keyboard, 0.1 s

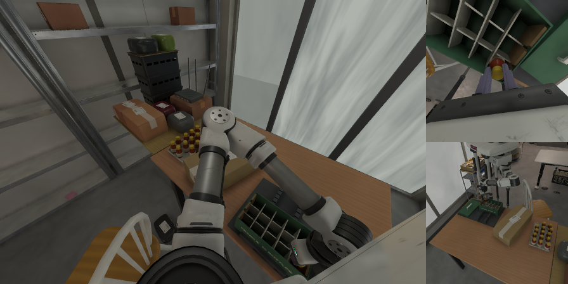R 265 551 89, 0 100 0, 100 0 5, 24. Base. Head -21 41. Camera 668, 0 66 75, 100 0 0

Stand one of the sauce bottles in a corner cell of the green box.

> d1 f4 x4
